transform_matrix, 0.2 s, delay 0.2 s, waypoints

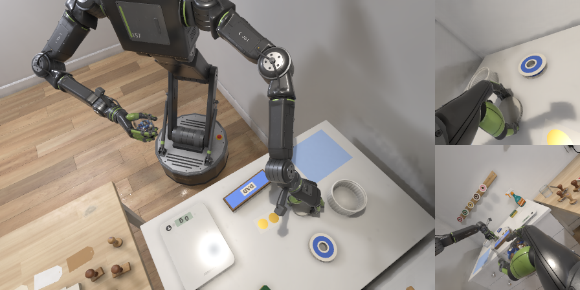R 368 87 138, -34 94 -7, 94 34 -3, 32, tips 18 28 122, 20 90 127, 4 61 124, -12 74 121, -30 80 109. L 503 642 15, -1 1 -100, -1 -100 -1, 54, tips 15 -13 124, 24 -81 126, 6 -82 125, -10 -40 62, -21 -39 55. Camera 791 466 799, -50 -17 -85, -25 97 -5
right matrix: 0.004 0.941 -0.339 0.368 0.078 0.338 0.938 0.087 0.997 -0.030 -0.072 0.138; gripper: 0.032; thumb: 0.018 0.028 0.122; index: 0.020 0.090 0.127; middle: 0.004 0.061 0.124; ring: -0.012 0.074 0.121; little: -0.030 0.080 0.109
left matrix: 1.000 -0.011 -0.005 0.503 -0.011 -1.000 0.013 0.642 -0.005 -0.013 -1.000 0.015; gripper: 0.054; thumb: 0.015 -0.013 0.124; index: 0.024 -0.081 0.126; middle: 0.006 -0.082 0.125; ring: -0.010 -0.040 0.062; little: -0.021 -0.039 0.055

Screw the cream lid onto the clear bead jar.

right matrix: 0.003 0.941 -0.340 0.368 0.080 0.338 0.938 0.087 0.997 -0.030 -0.074 0.139; gripper: 0.018; thumb: 0.018 0.044 0.118; index: 0.020 0.087 0.128; middle: 0.005 0.057 0.123; little: -0.029 0.079 0.109
left matrix: 1.000 0.003 -0.001 0.501 0.003 -1.000 0.014 0.640 -0.001 -0.014 -1.000 0.017; gripper: 0.039; thumb: 0.018 -0.053 0.113; index: 0.022 -0.058 0.122; middle: 0.006 -0.060 0.119; ring: -0.010 -0.041 0.058; little: -0.021 -0.039 0.052
